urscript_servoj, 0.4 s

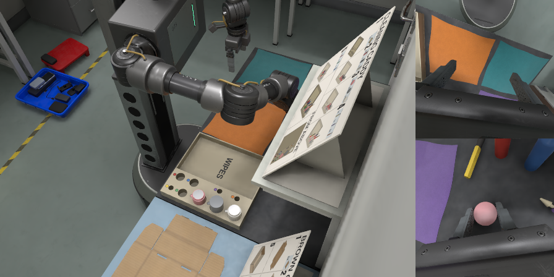R joints 91 9 -114 89 -50 -28 -30, 640 -42 26, 54 14 -83, 26 -97 0, 44. L joints 118 4 -89 134 -72 22 -136, 315 40 214, 0 0 -100, 0 100 0, 110. Torso joints 686. Base. Camera 735 -1026 1253, -29 53 -80, 92 39 -8
servoj([1.5965, 0.1640, -1.9977, 1.5449, -0.8702, -0.4902, -0.5150]) # right
rq_move(152) # right
servoj([2.0637, 0.0771, -1.5571, 2.3410, -1.2491, 0.3817, -2.3811]) # left
rq_move(0) # left
set_torso([0.686])
set_base([0.000, 0.000, 0.0000])

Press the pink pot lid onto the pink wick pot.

servoj([1.6994, 0.2325, -1.9480, 1.8198, -1.0361, -0.5304, -0.3052]) # right
rq_move(175) # right
servoj([2.0634, 0.0765, -1.5573, 2.3414, -1.2490, 0.3810, -2.3802]) # left
